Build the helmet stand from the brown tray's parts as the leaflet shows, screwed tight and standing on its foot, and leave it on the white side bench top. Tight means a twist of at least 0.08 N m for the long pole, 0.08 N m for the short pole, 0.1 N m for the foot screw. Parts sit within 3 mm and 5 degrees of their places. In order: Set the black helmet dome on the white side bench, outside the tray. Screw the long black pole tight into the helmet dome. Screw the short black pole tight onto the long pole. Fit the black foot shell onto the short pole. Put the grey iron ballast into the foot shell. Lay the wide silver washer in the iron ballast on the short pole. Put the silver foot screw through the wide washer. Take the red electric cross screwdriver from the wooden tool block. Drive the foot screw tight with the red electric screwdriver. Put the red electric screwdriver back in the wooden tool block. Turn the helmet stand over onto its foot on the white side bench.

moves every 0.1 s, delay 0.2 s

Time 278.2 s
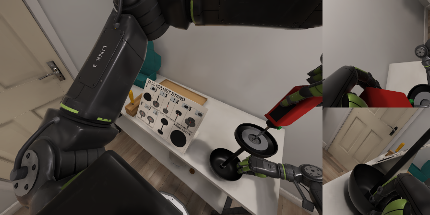C547 R598655291466593516416462539000t516541625i525553625m506553625r490543556l478542551e607604211 L582546298499595532400503491036t515480624i524430626m506430625r490457556l478458550e493507321 E537546

hold
Rt499529486i495487494 L499502500
hold
hold
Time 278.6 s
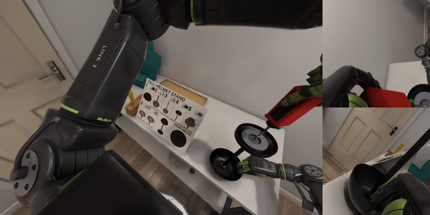C547 R598655291466593516416462539000t516541625i525553625m506553625r490543556l478542551e607604211 L582546298499595532400503491036t515480624i524430626m506430625r490457556l478458550e493507321 E537546

Ri496486493
L498502500
hold
Ri498484493
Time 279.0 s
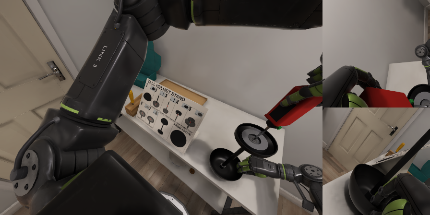C547 R598655291466593516416462539000t515541624i522553625m506553625r490543556l478542551e607604211 L582546298499595532400503491036t515480624i524430626m506430625r490457556l478458550e493507321 E537546

hold
Rt499529486i496486494
Ri494490496m499486492 Lt502466489
Ri495489495
